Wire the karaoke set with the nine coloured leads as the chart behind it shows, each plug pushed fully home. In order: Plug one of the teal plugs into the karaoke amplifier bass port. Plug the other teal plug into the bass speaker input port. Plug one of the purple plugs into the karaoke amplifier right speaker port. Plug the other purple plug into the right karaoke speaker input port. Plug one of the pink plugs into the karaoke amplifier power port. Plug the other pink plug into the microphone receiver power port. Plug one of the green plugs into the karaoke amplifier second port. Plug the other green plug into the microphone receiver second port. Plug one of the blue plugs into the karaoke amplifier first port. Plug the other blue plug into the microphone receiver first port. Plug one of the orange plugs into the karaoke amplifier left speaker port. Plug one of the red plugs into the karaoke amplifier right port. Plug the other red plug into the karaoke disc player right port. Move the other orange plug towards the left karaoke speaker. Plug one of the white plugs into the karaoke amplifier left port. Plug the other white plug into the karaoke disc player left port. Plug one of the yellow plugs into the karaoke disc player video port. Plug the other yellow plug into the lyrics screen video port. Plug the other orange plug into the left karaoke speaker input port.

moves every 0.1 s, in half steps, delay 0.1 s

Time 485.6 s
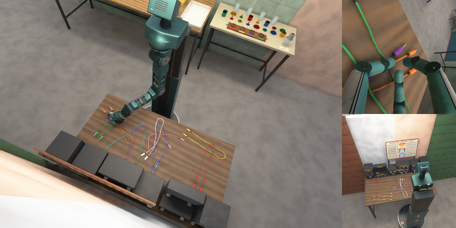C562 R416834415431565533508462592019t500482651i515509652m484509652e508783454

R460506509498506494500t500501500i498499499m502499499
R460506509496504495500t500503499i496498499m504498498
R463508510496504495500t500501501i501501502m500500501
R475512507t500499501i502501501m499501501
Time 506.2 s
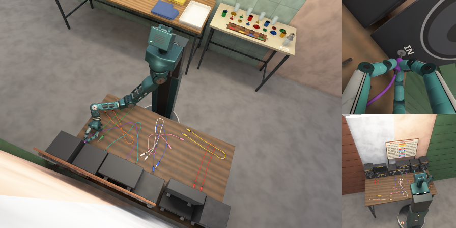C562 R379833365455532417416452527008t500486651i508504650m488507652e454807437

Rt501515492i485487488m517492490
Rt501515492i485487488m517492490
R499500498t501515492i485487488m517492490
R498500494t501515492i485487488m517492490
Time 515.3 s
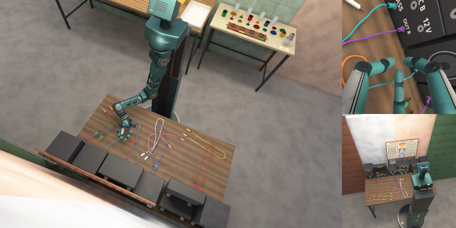C562 R450822364491554416411458482021t500482653i516509653m484509652e494783445

R599508507502472499500
R599508507502470499500
R597510508500470500500
R597510508499470498500
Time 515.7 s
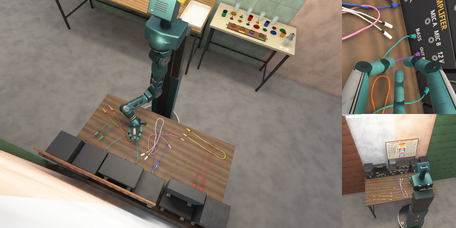C562 R475824366511555417418458461021t500482653i516509653m484509652e504784451

R599510507502470499500
R599510507502470499500
R596510506500472500500
R596512506500472500500
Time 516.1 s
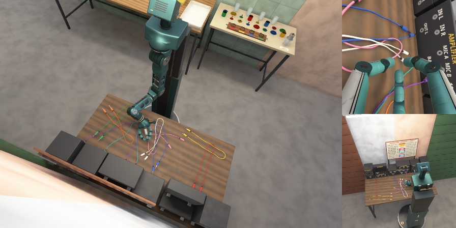C562 R494826368527555421427458446021t500482653i516509653m484509652e507784454

R597514508500470500500
R595516507500470500500
R585518504502474499500
R570518505501480497500
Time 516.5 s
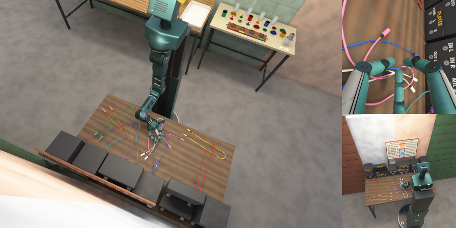C562 R515830369542556429441458431021t500482653i516509653m484509652e509784458

R549518503499486498500
R532518503500490500500
R516512502500494500500
hold
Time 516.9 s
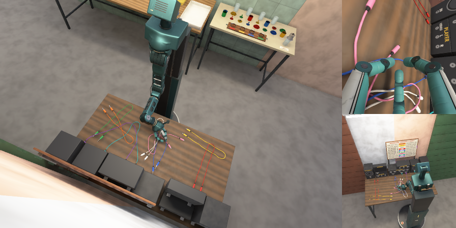C562 R525834370549556433447458426021t500482653i516509653m484509652e508784458

hold
hold
R512500488506502504500t500501500i499499500m501499500
R526504475510502509500t500504499i495497498m505497498
R530506469513502510500t500502500i498499500m502499500
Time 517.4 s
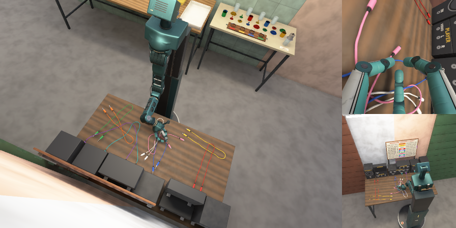C562 R527834369549557434447459425020t500482653i516509653m484509653e508784457

R530506469512502508500t500502499i498499499m502499499
R531506471512502508500t500504498i495497497m505497497
R530508474512502508500t500501500i499500500m501500500
R520512480509502505500t500502499i496498499m503498499
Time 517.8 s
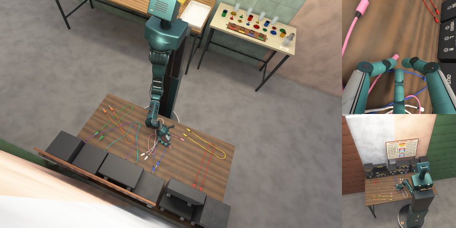C562 R533836363543566439449463423012t500486651i512507651m488507651e506784450

R509518490t500503499i497498499m503498499
R503516497i496498498m504498498
R499510498t500498501i502501501m498501501
Rt500496502i504503503m495503503
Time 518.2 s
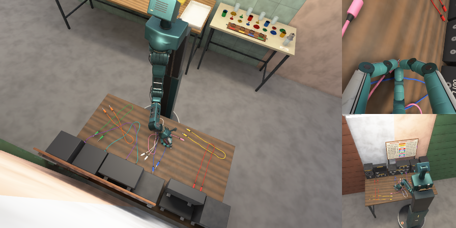C562 R536839360541570441449464422004t500489650i508505650m492505650e506784446

hold
R500500500
Rt500503501i497498501m504498501
Rt500504501i496498500m504498500
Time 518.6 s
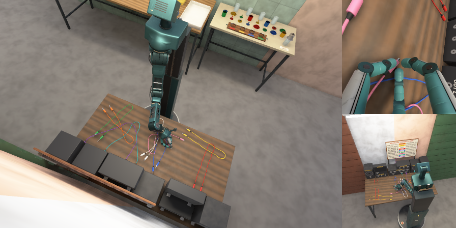C562 R536839360541570441449464422013t500485652i512507652m487507652e506784446

hold
Rt500503498i494497497m505497497
R499500503t500504498i494497497m506496497
R495500509m505497498
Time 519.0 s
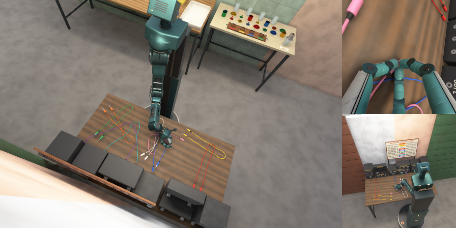C562 R536840360541570441449464422004t500489652i508505652m491505652e506784446

R490500513
R489502516
R492502512t500502499i498499499m503498498
Rt500499500i502501500m500500499
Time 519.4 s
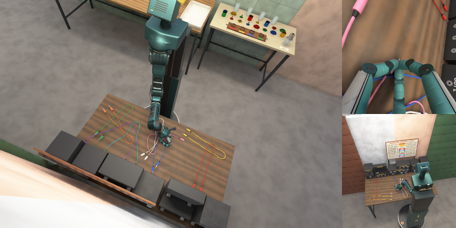C562 R534839363542569441449464422001t500490652i506504651m492505652e506784448

Rt500496500i505503501m497502500
Rt500495500i506504501m495503500
R500500500t500495501
hold
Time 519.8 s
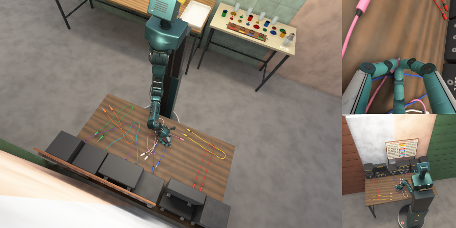C562 R534840363542570441449464422008t500487652i510506652m490506652e506784448

R500492500t500495500i505503500m496502500
R500482500i504502500
R492480508497500499500t500498500
R478484520491500495500
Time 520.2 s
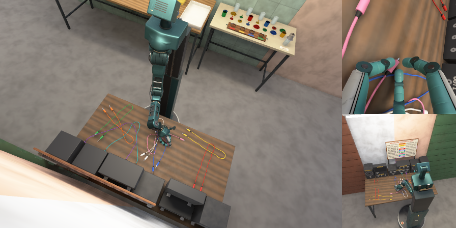C562 R534838363541570441449464422019t500482652i515509652m485509652e506784449

R469490529488500492500
R466492532487500490500
R466492532487500490500
R466494532488500492500
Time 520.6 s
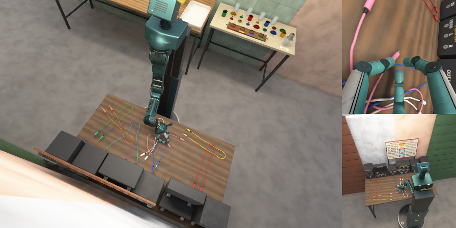C562 R528835369545563436447461424021t500481653i516509652m484509652e507784456

R475496524491500493500
R490498511
hold
hold
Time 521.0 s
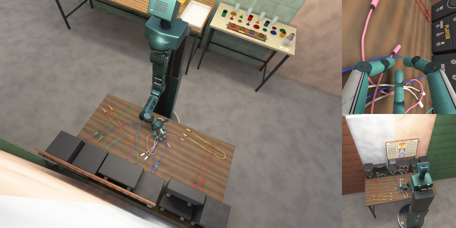C562 R523834374548556432445459427021t500481653i516509652m484509652e510784460

hold
R514502487498498501500
R528504475498494501500
R532506469500492500500
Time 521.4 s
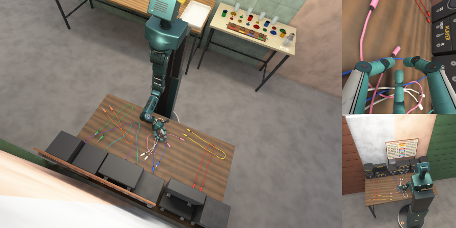C562 R525834372548556433446458427021t500481653i516509652m484509652e509784460

R530508469500492500500
R526512475
R520518480
R512522488
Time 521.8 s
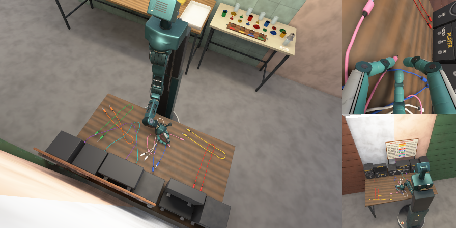C562 R531836366551556435450458424021t500481653i516509652m484509652e507784454

R504522494
R501516497
R500510500
Rm499501501
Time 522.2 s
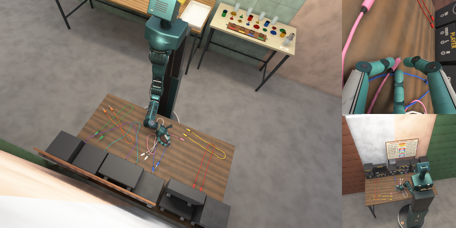C562 R532840364551556435449458425020t500481653i516509652m485509651e506784452

R501506502
Rt500503500i498499500m500500501
Rt500505500i496498500m502499501
Rt500505500m502499501
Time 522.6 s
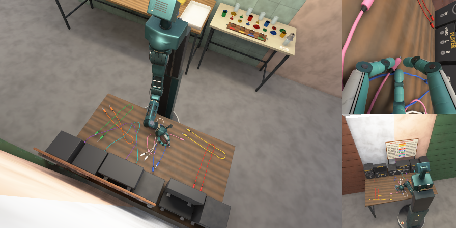C562 R532840364551555434450457425017t500483653i515509652m486508651e506784452

Rt500505500i496498500m502499501
Rt500501500i498499500m499501501
Rt500505498i495497498m504498498
Rt500508496i491495496m509495496
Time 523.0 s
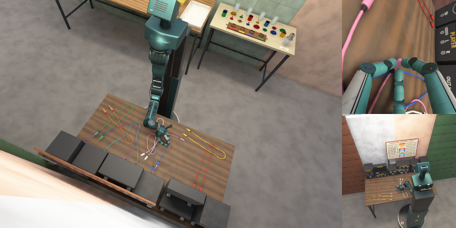C562 R532840364551556434450457425010t500487653i511506652m488507652e506784452

Rt500510495i490494494m511493494
hold
R503498501
R503492501
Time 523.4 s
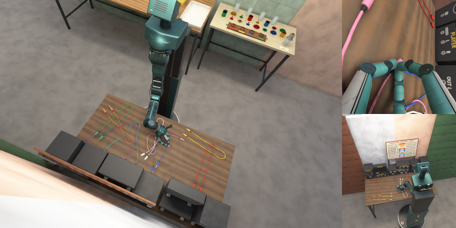C562 R532841364551556435450458425002t500488652i503502648m489506651e506784452

R501482502
R500474500
R500466500t500505498i498499500m506497497
R500464500t500497501i506504504m497502502
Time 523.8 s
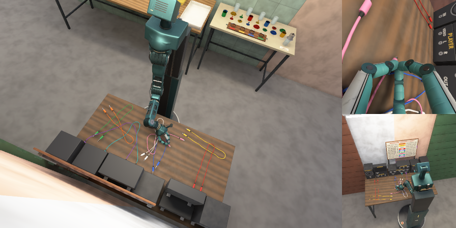C562 R533835365551556435450458424000t500491651i504503648m492505650e507784453

R500478500t500501500i502501502m501499500
Rt500505498i497498499m506497497
R500500500t500507497i492496496m509495495
Rt500499501i502501501m498501501
R499496503t500494501i506504502m494503502
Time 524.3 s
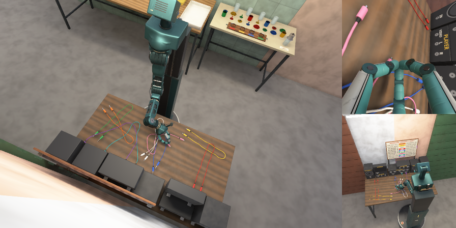C562 R533832365551556435450458424000t500492651i506504650m493504650e507784453

R495484513500498500500t500490501i510506502m491505502
R493472523500494500500
R503470531500484500500
R516474537500474500500i502501500
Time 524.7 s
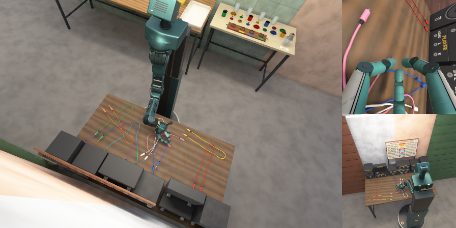C562 R532829367553556436451458423017t500483652i515508652m486508652e507784455

R527488532500468500500
R536500523499468498500
R541510519502468499500
R540516517502468499500
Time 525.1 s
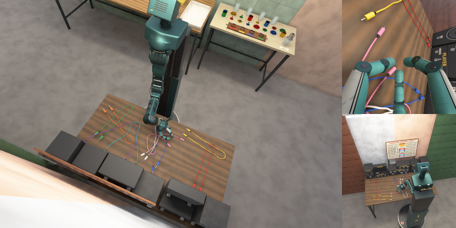C562 R537826375565556448468458415021t500482652i516509652m484509652e507784454

R537522514500472500500
R531524511500478500500
R521526508500484500500
R513526505500490500500
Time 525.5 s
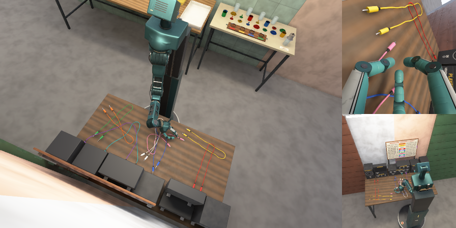C562 R546830378574556463486459410021t500482652i516510652m484509652e506784449

hold
R500504500
hold
R500500500
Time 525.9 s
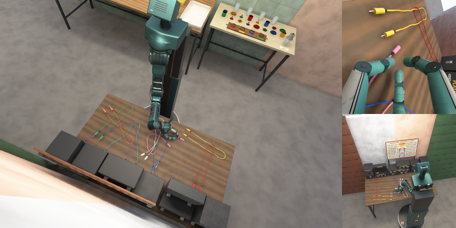C562 R547834379576556466490459410021t500482652i516510652m484509652e506784447

R504500500
R519502498
R533504496500502500500
R540504496500504500500
R540506496500504500500
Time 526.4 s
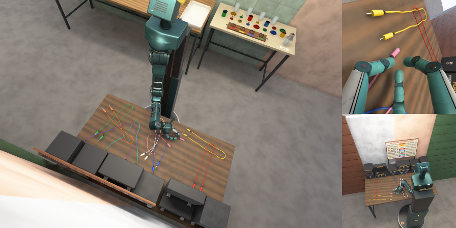C562 R551834378576556466490459410021t500482652i516510652m484509652e507784447

R534512494
R525518493
R515522494
R507522497
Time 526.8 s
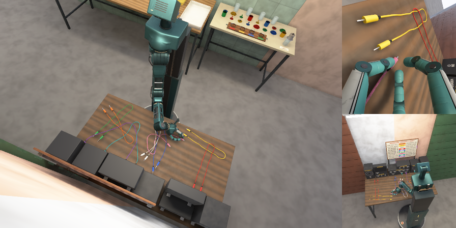C562 R559838377575556465488459410021t500482652i516510652m484509652e508784446

R502518499
R500512500
hold
hold
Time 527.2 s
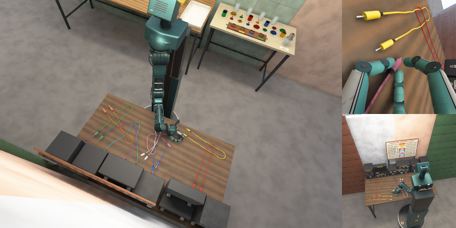C562 R560841377575555465488458410020t500482652i516510652m484509652e508784445

Rt500502500i498499500m502499500
Rt500504500i496498500m504498500
hold
Rt500504500i496498500m504498500
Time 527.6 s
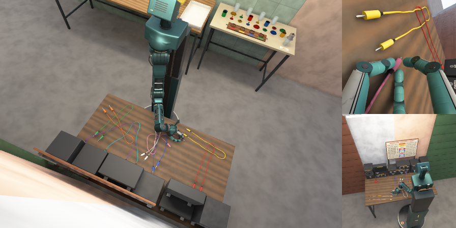C562 R560841377575556465488458410017t500484652i515509652m486508652e508784445

Rt500499500i496498500m499500500
Rt500501499i497499498m503498498
Rt500505497i494497496m507496496
Rt500508496i492495494m511494494
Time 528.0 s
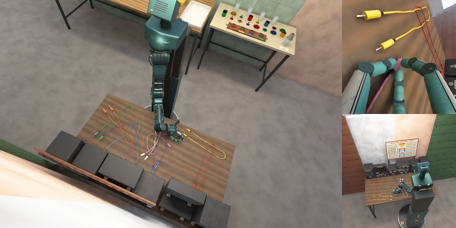C562 R560841377575556465488459410011t500485652i510506651m488507652e508784445

Rt500507497i495497497m508495496
R500494500t500503499i501501501m504498498
R500488500i504502503m502498499
R500480500
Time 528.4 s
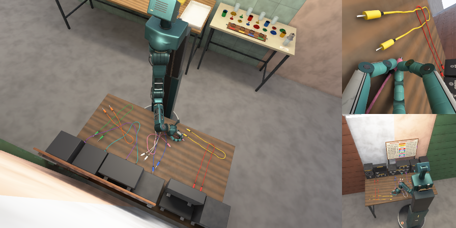C562 R560841377575556465488459410005t500486651i505503648m489506651e508784445

R500474500t500503499
R500468500
R500466500
R500476500
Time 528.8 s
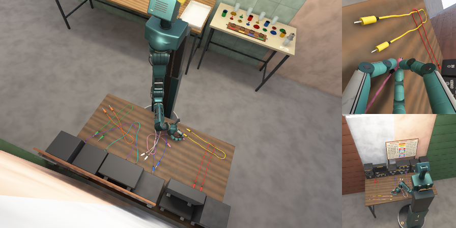C562 R560834377575556465488459410008t500486652i508505650m488507652e507784446

hold
hold
hold
R510502509500506500500
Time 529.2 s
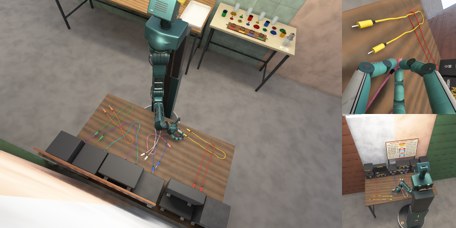C562 R560832377575556465488459410008t500486652i508505650m488507652e507784447

R521502519500512500500
R532504529500516500500
R535506531500518500500
R529510527500516500500
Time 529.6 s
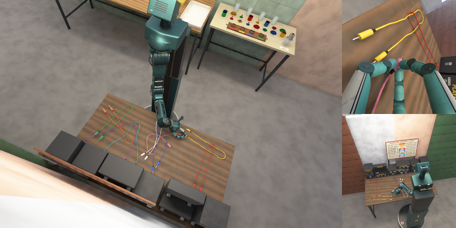C562 R565833381571556458480459411008t500486652i508505650m488507652e507784452

R520512520499512498500m504497498
R512514512m503498499
R508516508500502500500
R503514503m503497498
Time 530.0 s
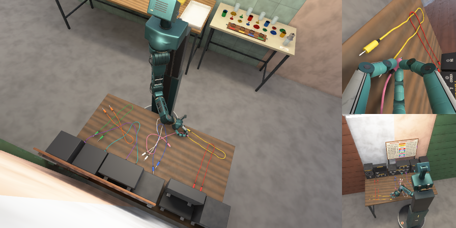C562 R569836385568556452473459413008t500486652i508505650m488507652e505784459

R501514502m503498498
R500514500t500501500m501499500
R500516500t500499500m499500500
R498514501i501501500
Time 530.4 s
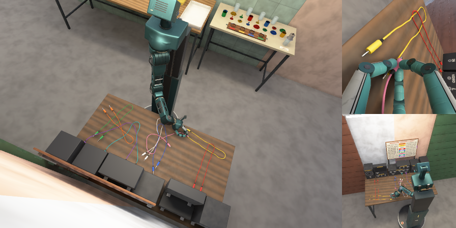C562 R569838385568556452473458413008t500486652i508505650m488507652e505784458

hold
hold
Rt500502501i503502502
Rt500504501
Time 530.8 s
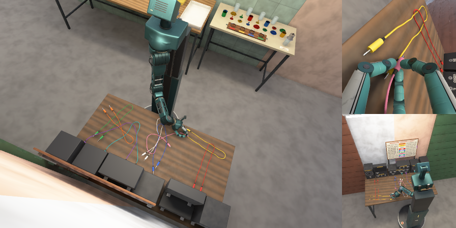C562 R569840385568556452473458413011t500485652i510506651m487508652e505784458

Rt500505500
Rt500502498i496498498m504498498
Rt500504497i491495495m509495496
hold
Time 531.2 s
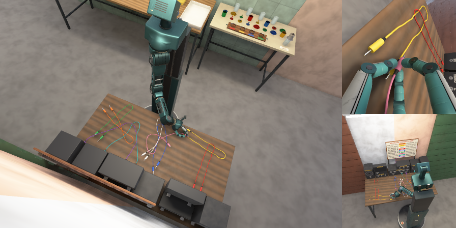C562 R569840385568556453473459413010t500487652i511507652m487507652e505784458

Ri493496496m508496496
R500496500m507497497
R500488500m507497497
R502478499i495498498m507497497
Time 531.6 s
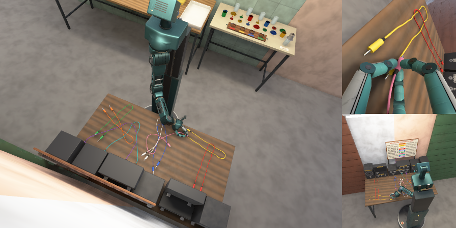C562 R569839385568556453473459413008t500487652i509505650m488507652e505784458

R502472499
R500470500
R500472500
R500484500
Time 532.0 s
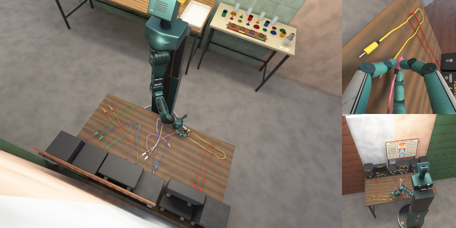C562 R569833385568556453473459413009t500487652i509505650m488507652e505784459

R500494500
hold
hold
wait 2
R496476502500496496500t500506496i494497497m510495495
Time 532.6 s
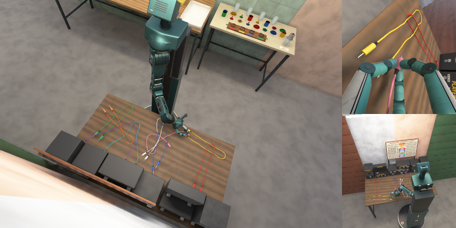C562 R569832385568556453473459413009t500487652i509505650m488507652e505784460

R494448501499490492500t500512493i488494493m516491490
R496422491494488487500t500515492i484492490m520489487
R502404480491486480500t500517491i482490488m522488485
R506398469490488476500t500519489i480489486m524486483
